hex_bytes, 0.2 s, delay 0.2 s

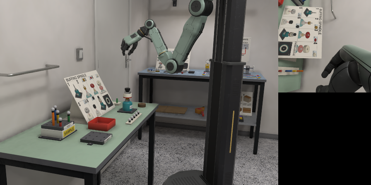R -87 138 2032, -31 82 48, -84 0 -54, 11, tips 19 35 149, 21 77 150, 8 53 90, -14 48 80. Base. Camera 523, 0 21 98, 100 -2 0

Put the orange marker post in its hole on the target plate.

8797FF8B7800800800E75800800800800800800800800800800800800800800800
